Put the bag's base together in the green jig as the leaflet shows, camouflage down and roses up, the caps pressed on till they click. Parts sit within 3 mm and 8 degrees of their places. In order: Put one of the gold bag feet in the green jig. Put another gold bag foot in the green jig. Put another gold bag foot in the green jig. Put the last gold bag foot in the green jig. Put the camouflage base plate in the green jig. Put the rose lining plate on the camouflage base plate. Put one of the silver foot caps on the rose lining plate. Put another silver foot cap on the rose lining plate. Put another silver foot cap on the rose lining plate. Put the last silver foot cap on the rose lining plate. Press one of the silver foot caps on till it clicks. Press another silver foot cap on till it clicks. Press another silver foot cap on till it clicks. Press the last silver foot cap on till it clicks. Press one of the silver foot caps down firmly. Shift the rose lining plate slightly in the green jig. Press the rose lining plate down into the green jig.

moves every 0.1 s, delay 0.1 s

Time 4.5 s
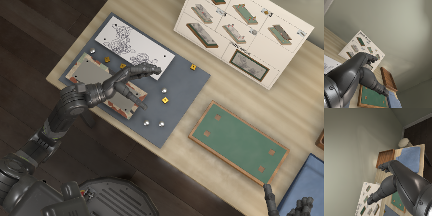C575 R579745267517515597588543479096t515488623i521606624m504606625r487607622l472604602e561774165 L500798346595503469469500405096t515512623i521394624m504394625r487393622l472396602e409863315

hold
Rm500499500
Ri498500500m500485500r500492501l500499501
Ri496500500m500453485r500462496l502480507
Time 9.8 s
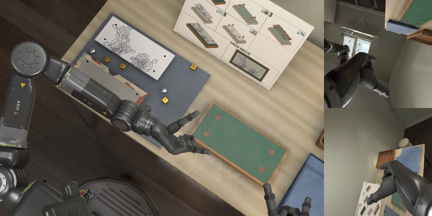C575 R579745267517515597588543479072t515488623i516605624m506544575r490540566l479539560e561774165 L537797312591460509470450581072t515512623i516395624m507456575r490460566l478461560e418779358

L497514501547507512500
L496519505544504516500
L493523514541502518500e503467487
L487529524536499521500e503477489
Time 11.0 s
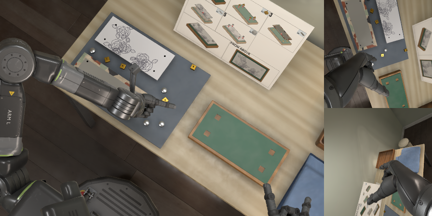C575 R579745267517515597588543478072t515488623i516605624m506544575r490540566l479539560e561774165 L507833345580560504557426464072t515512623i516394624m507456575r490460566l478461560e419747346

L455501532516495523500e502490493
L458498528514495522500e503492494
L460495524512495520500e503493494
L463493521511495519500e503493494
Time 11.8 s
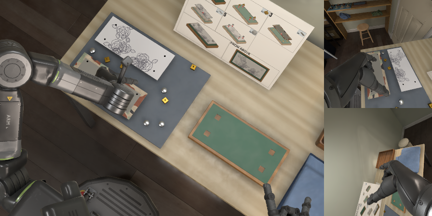C575 R579745267517515597588543478072t515488623i516605624m506544575r490540566l479539560e561774165 L473829367534586539589485456072t515512623i516394624m507456575r490460566l478461560e419739341

L481491508505497510500e502496497
L485492506504497508500e502497498
L488494505503498506500
L492496504502498504500
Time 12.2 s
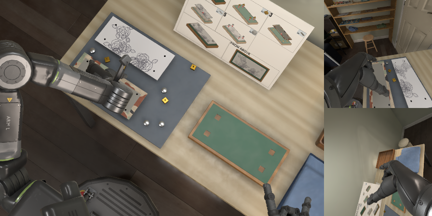C575 R579745267517515597588543479072t515488623i516605624m506544575r490540566l479539560e561774165 L465826371520586546592500460072t515512623i516394624m507456575r490460566l478461560e419738340

L495497502
hold
hold
hold
L500504502t500496501i500504501e500505504
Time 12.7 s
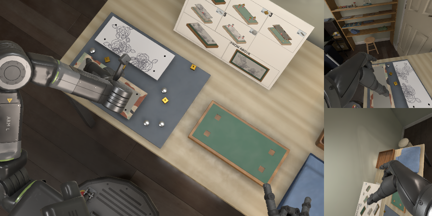C575 R579745267517515597588543479072t515488623i516605624m506544575r490540566l479539560e561774165 L464825371517586548592503461072t515512623i516394624m507456575r490460566l478461560e419737340

L501508503t500490501i500509501e500511509
L502511504t500489501i500511501e500517513
L502514506t500487500i500513500e500521515
L502518507t500488500i500513500e500524516
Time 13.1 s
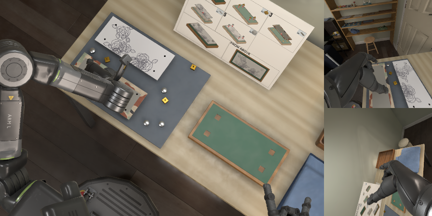C575 R579745267517515597588543478072t515488623i516605624m506544575r490540566l479539560e561774165 L464828372517586548592503461059t515503624i516403625m507456575r490460566l478461560e419741343

L503519507t500487500i500513500e502525515
L504520507t500486500i500513500e501526515
L503520507t500487500i500513500e501528514
L503521507t500490500i500512500e500527513
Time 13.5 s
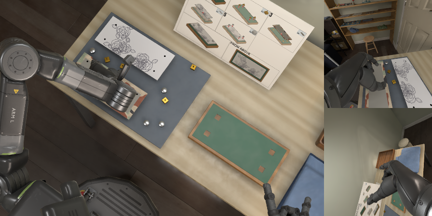C575 R579745267517515597588543478072t515488623i516605624m506544575r490540566l479539560e561774165 L466836375517586548592503461036t515488624i516420625m507456575r490460566l478461560e419752349

L503521507t500491500i500504500e503522509
L503521508t500493500i500504500
L504521507t500498500i499503500e505519506
L503520507t500501500i500501500e502522507
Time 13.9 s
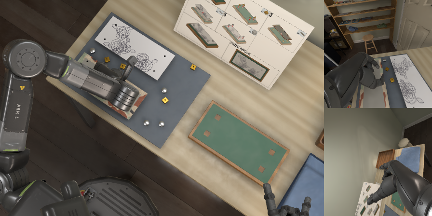C575 R579745267517515597588543478072t515488623i516605624m506544575r490540566l479539560e561774165 L468845378517586548592503461019t515476624i516429625m507456574r490460566l478461560e421762354

L503520508t500494499i500507499m500500499r500499499l500500499e503522506
L503521508t500498500i500501500m499500500r500499500e506519504
L503521507t500495499i500505499m500500499e503520504
L503519506t500502500i500498500m500500501r500500501e502522504
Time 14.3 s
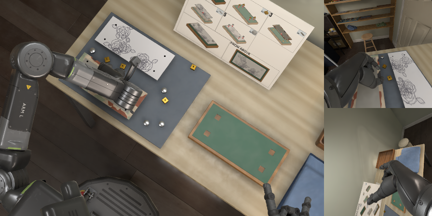C575 R579745267517515597588543478072t515488623i516605624m506544575r490540566l479539560e561774165 L470854381517586547592503461013t515473624i515434625m506456574r490460565l478461559e422771356

L503518506e503520503
L502516506
L501513505
L501508504
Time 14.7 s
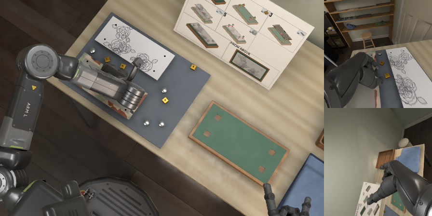C575 R579746267517515597588543478072t515488623i516605624m506544575r490540566l479539560e561774165 L471862384517586547592503461015t515474624i516433625m506456575r490460566l478461559e424779357

L501506502
L500503501
hold
hold
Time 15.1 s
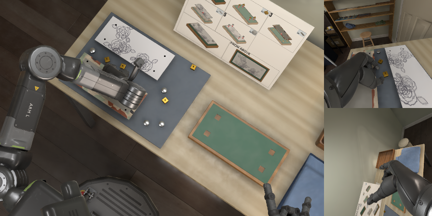C575 R579745267517515597588543478072t515488623i516605624m506544575r490540566l479539560e561774165 L472865385517586548592503461015t515475624i516433625m506456575r490460566l478461559e425781357

hold
hold
hold
L498499500
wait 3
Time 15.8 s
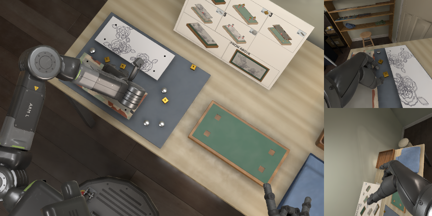C575 R579745267517515597588543478072t515488623i516605624m506544575r490540566l479539560e561774165 L471865385518586548592503461015t515475624i516433625m506456575r490460566l478461559e424780357

L503507508501501500500e500511501
L506514514501502500500t500498500e499521502
L505515513t500496500i500503500
L503511508
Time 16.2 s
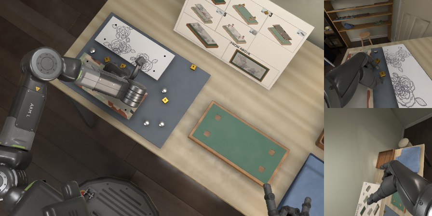C575 R579745267517515597588543478072t515488623i516605624m506544575r490540566l479539560e561774165 L473869388518586548591503459015t515474624i516433625m506456575r490460566l478461559e424785358

L501505503t500496500
Lt500497500i500503500
Lt500497500
Lt500497500i500503500
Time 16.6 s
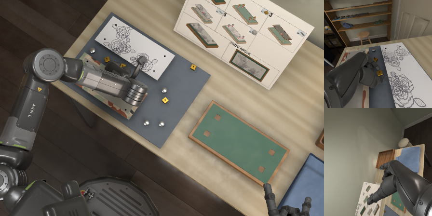C575 R579745267517515597588543478072t515488623i516605624m506544575r490540566l479539560e561774165 L474871389518586548591503459008t516469624i516436625m506456575r490460566l478461559e425788358

Lt500497500i500503500
Lt499501500
Lt500497499m500500499
Lt500492498i501507498m500500497r500500498l501499498
Lt501486496i502511496r500500497
Lt500491497i501507497m500500497l501499497
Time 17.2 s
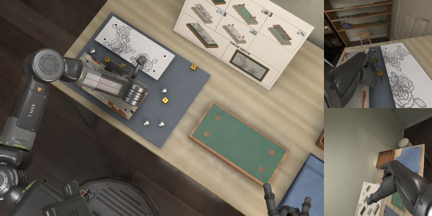C575 R579745267517515597588543478072t515488623i516605624m506544575r490540566l479539560e560774165 L474871389518586548591503459006t516468624i516438625m506456574r490460566l478461559e425788358

L500495500t500496499i500503499m500500497r500500497
L501485499m500500497r500500497l500500498
L505478495500504500500m500500497l500500498
L511477489499511501500i501505499m500500497r500500497l500500498
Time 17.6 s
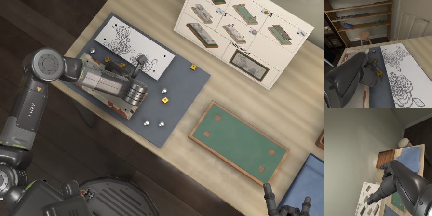C575 R579745267517515597588543478072t515488623i516605624m506544575r490540566l479539560e560774165 L474868389518586548591503459006t515467624i515438625m507456570r490460562l479460556e425786358

L516481485499516501500
L518484484499518501500t501495499m500500497r499499498l500499498
L519487484499518501500
L519488483498518501500
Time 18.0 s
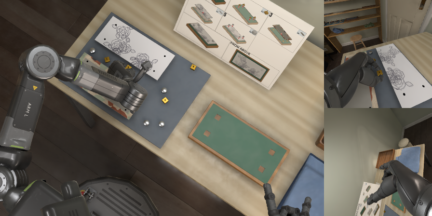C575 R579745267517515597588543478072t515488623i516605624m506544575r490540566l479539560e561774165 L481860383526587542581504442006t515468624i516438625m507456567r490460559l479460554e424780357

L520490483498519501500
L522492482499519501500
L524494480499519501500
L526495478499519501500
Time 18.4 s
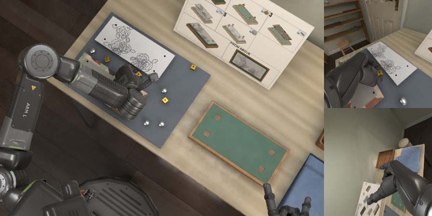C575 R579745267517515597588543478072t515488623i516605624m506544575r490540566l479539560e560774165 L490856376535588532562504422006t516467624i516438625m507456565r490459559l478459553e425775356

L526496478499518501500
L527498477498518501500e513495495
L526499478498518501500e512495495
L526499479499519501500e510496496
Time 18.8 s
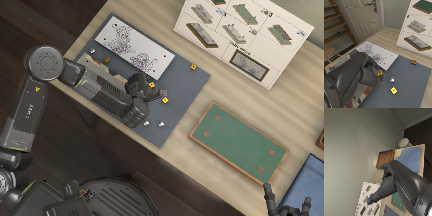C575 R579745267517515597588543478072t515488623i516605624m506544575r490540566l479539560e560774165 L502855365540589520539503408006t516467624i516438625m507456565r490459559l478459553e430773355

L525499480499519500500t500494498i500506498r500499499e509497496
L524499480498519500500t500494499e507498497
L524498480498518501500
L525500479499518501500i501505499
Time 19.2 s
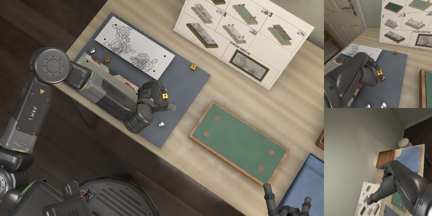C575 R579745267517515597588543478072t515488623i516605624m506544575r490540566l479539560e560773165 L513855356543590507512502401005t515467624i515438625m507456565r490458558l478459553e434772353

L525501480499519501500
L525502480499519501500t501493498i501506499
L525502480498519501500t501492498i501508498m500500499r500499499
L525503480498518501500t501491497i501509497m500499498l500499499e507516500
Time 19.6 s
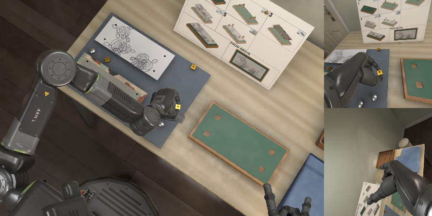C575 R579745267517515597588543478072t515488623i516605624m506544575r490540566l479539560e560773165 L524856347540591494485500401005t515467624i516438625m507456565r490458558l478459553e438773351

L525504480499518500500t501490497i501511497r500499498e504527503
L525505481499519500500t501488496i502512496e507521500
L523505482499517500500t501487496i502513496l500500499e511511496
L520504484499515500500m500500499
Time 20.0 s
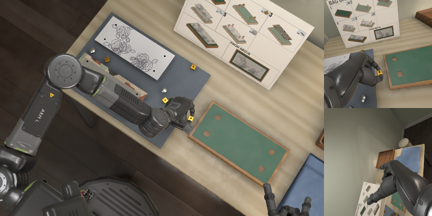C575 R579745267517515597588543478072t515488623i516605624m506544575r490540566l479539560e560773165 L535858337535592482458498409005t515467624i515439625m507455563r490457556l478458552e441780351

L514503488499511500500
L506501495
Lt501489497i502511497
L499499500500500500500t501494498i501506498
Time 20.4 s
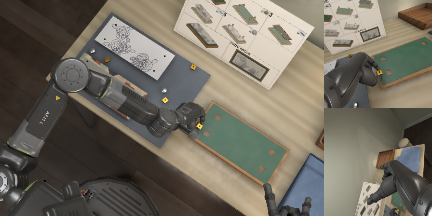C575 R579746267517515597588543478072t515488623i516605624m506544575r490540566l479539560e560773165 L542860332531592475445497417005t515467624i515439625m507455563r490457556l478458551e445782349

Lt501495498i501505498m500500501l501500501
L499498500r500500501
L503500498m500501502l501501501
L509504494r500501501
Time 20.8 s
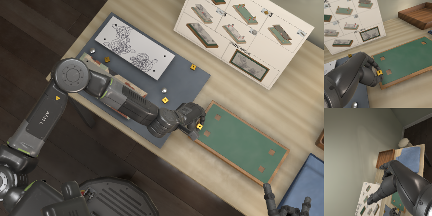C575 R579745267517515597588543478072t515488623i516605624m506544575r490540566l479539560e560773165 L542860332531592475445497417006t516467624i516438625m507455563r490457556l478458551e445782349

L514506491
L516506490500499500500
L512506492
L505506496
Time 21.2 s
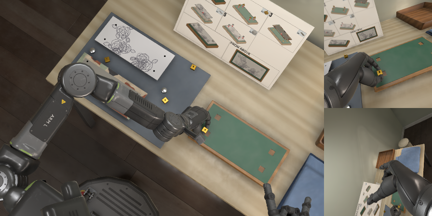C575 R579745267517515597588543478072t515488623i516605624m506544575r490540566l479539560e560773165 L547862329531592475445496417005t516467624i516438625m507456564r490458557l479459552e451784346

L500506500
L498505501
L499503500
L501501500
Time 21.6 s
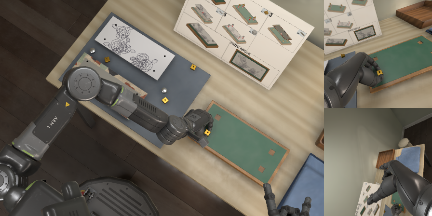C575 R579745267517515597588543478072t515488623i516605624m506544575r490540566l479539560e560773165 L549865328531592476445496416005t516467624i516438625m507456564r490458557l479459552e452787345

L500501501500500496500t500497500i500503500
L497501501499500488500t500499500i500499500
L495502501499500487500t500501500
L496502500499500492500t500501500i500498500
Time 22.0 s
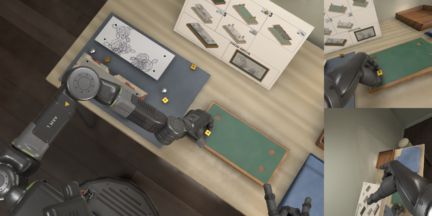C575 R579746267517515597588543479072t515488623i516605624m506544575r490540566l479539560e560773165 L549865328538589475445500416006t516468624i515438625m507456564r490458557l479459552e450790347

Lt499503500i500498500
Lt498504500i500498500
Lt498505500
hold
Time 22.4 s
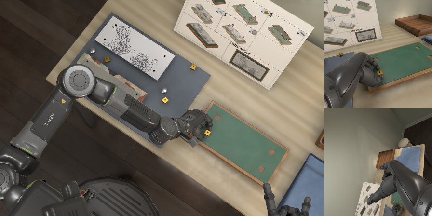C575 R579745267517515597588543479072t515488623i516605624m506544575r490540566l479539560e561773165 L549866328544586475445503416008t517468624i516435625m507456565r490458557l479459552e447793348

Lt498505501
Lt498505501
Lt498505501
L497495500t498505501
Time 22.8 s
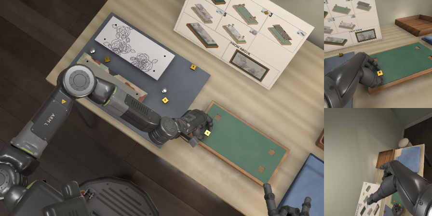C575 R579745267517515597588543478072t515488623i516605624m506544575r490540566l479539560e560773165 L549866328544586475445504416010t516470624i516434625m507456565r490458557l479459552e447793348

L495486502t498505501
L488480508500498501500m500500501r500500501l500500501
L478481515500495502500t501500500i500499500m500501505r500500502
L468485521500492503500m500501507r500501506l500502505e479481510
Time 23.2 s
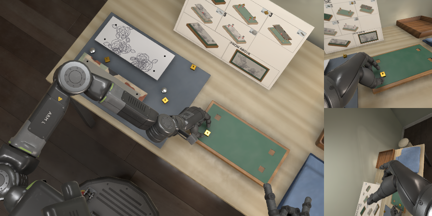C575 R579745267517515597588543479072t515488623i516605624m506544575r490540566l479539560e560773165 L545860330544587476447503415015t515475624i516434625m507456565r490458558l478459552e445789350

L461488526500489504500t500499500i499499500e474481511
L458491529501487505500m499500505r500500504l500501503e473484510
L456493530501487505500i500499500m499500502r500500502l500500503e471486509
L455495531501488505500m499500502r500500502
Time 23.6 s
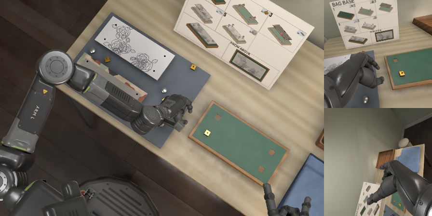C575 R579745267517515597588543479072t515488623i516605624m506544575r490540566l479539560e560773165 L529856341542589484462501408014t515474624i515433625m506457572r490459563l478461557e434782354

L456497531500488505500m500499501
L456498531500488505500l501500501
L456499531500488505500r500501501
L455499531501488505500m500500501e469492503
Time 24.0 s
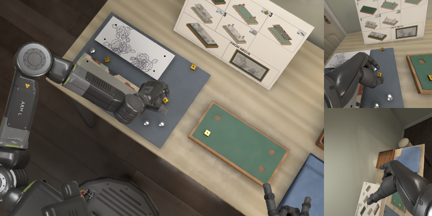C575 R579745267517515597588543479072t515488623i516605624m506544575r490540566l479539560e561774165 L510855355538592491479499402015t515474624i516432625m506456574r490459565l479461559e420778358

L456499530501488505500e472491501
L457500530500488505500
L457500531500488505500
L456501531500487505500
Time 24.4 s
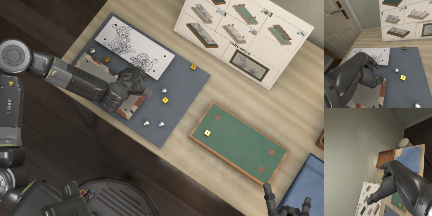C575 R579745267517515597588543479072t515488623i516605624m506544575r490540566l479539560e561774165 L492855368533594498496499400015t515474624i516432625m506457574r490460566l479461559e407775359

L456502531501487505500
L456506531501488505500
L457509531501488505500e473513498
L458512530501487505500e477513498
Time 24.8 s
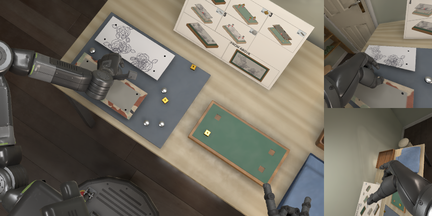C575 R579745267517515597588543479072t515488623i516605624m506544575r490540566l479539560e561774165 L473857381526596505515501401015t515474624i516432625m506457574r490460566l479461559e394776358

L458515530500487505500
L464513527500489505500
L471512521501491504500e487513498
L481508513501494502500e489513498
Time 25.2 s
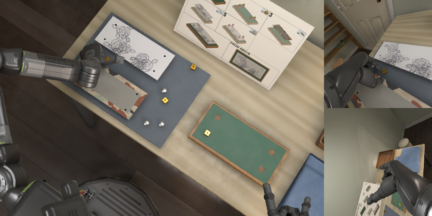C575 R579745267517515597588543478072t515488623i516605624m506544575r490540566l479539560e560774165 L457862393518598509531503405015t515474624i516432625m506457574r490460566l479461559e386781357

hold
hold
hold
hold
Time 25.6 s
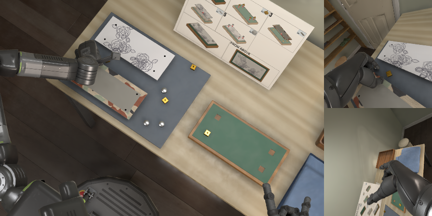C575 R579745267517515597588543478072t515488623i516605624m506544575r490540566l479539560e561774165 L453864396517598510535503406015t515474624i516432625m506457574r490460566l479461559e383784356

hold
hold
L500500500
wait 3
L506505502500502500500
L511509504500504501500
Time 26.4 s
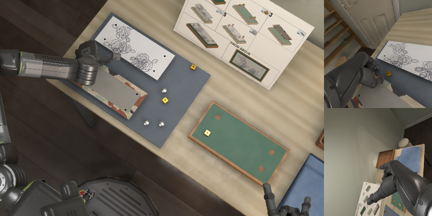C575 R579745267517515597588543478072t515488623i516605624m506544575r490540566l479539560e561774165 L453864396517598510535504406015t515474624i516432625m506457574r490460566l479461559e383784357

L512511504500504501500
L511511503500503500500t500497500i499502500
L507510502500502500500t500495500i499504500
L503507501t500495500i500504500
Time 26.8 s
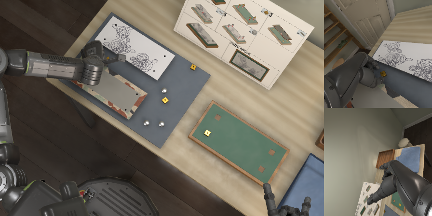C575 R579745267517515597588543478072t515488623i516605624m506544575r490540566l479539560e561774165 L458869397516598509530504405014t515473624i515432625m506457574r490460566l479461559e388786358

L501503500t500495500i500505500
L501501498t500495500i500505500
L500500498i500505500
Lt500498499i500503499
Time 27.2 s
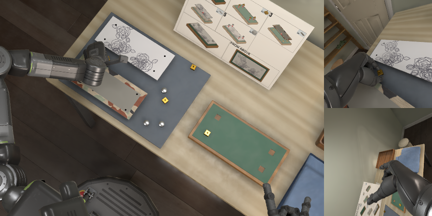C575 R579745267517515597588543478072t515488623i516605624m506544575r490540566l479539560e561774165 L459871397516598509529504404006t515468625i515437626m506457574r490460566l479461559e389787358

Lt501494498i502508498m500500498r500500499l500500499
Lt501488496i502513496m500500497r500500497l500500497
Lt501486495i502514495
Lt502485495i502514495m500500497r500500497
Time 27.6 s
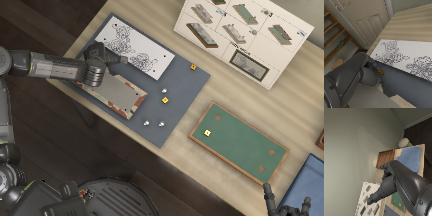C575 R579745267517515597588543478072t515488623i516605624m506544575r490540566l479539560e561774165 L459871397516598509529504404005t515467624i516439626m506456573r490460565l479461558e389787358

L500498500m500500497r500500497l501499498
L501490499m500500497l501499498
L504480498500501500500m500500497r500500497l501499498
L515476492500504500500m500500497r500500497l500500498
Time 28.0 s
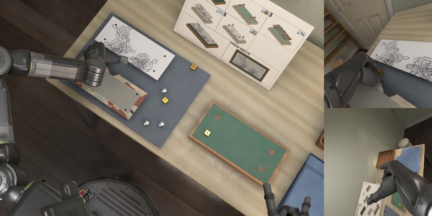C575 R579745267517515597588543478072t515488623i516605624m506544575r490540566l479539560e561774165 L459869396516598509529504404004t515467624i516439625m506456569r490460561l479460555e389786358

L527477486500508501500
L537479480499511502500m500500497r500499497l500500498
L542481478499513502500e529488503
L546485476499513502500m500500497l500499498e535487502
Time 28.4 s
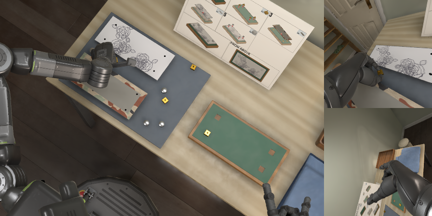C575 R579745267517515597588543478072t515488623i516605624m506544575r490540566l479539560e561774165 L469860391516599507519504402004t515467624i516439625m506456566r490460558l479460553e394782359

L546489476499512502500e535493501
L547491475499512502500m500499498r499499499l500499499e538495499
L546497474499512502500e539500498
L546498475500512502500e539501496
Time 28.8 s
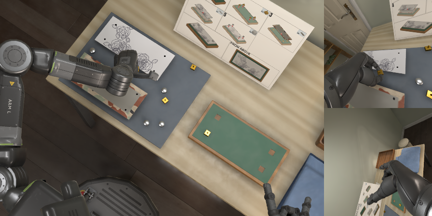C575 R579745267517515597588543478072t515488623i516605624m506544575r490540566l479539560e561774165 L489855380513599503501502400004t515467624i516439625m507456563r490459557l478459551e409778359

L546500475499512502500r500498499l500499500e539502494
L546499475499512501500e541500491
L547499475499512501500
L546500475500512501500
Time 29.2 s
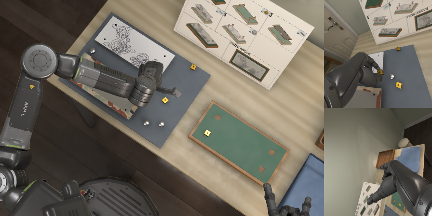C575 R579745267517515597588543478072t515488623i516605624m506544575r490540566l479539560e561774165 L510855369510599499483501401005t515467624i516439625m507455563r490457556l478458551e426779356

L546501474499512501500
L546502475499512502500
L546503475500512502500
L545506475500512501500
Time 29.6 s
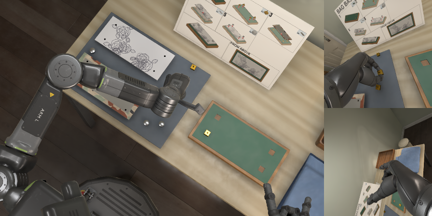C575 R579745267517515597588543478072t515488623i516605624m506544575r490540566l479539560e560773165 L530856358507600496466499406005t515467624i516439625m507455563r490457555l478458551e443781350

L543507476499512501500
L536506480499510501500e528517480
L526504485500507500500e519519485
L513502493
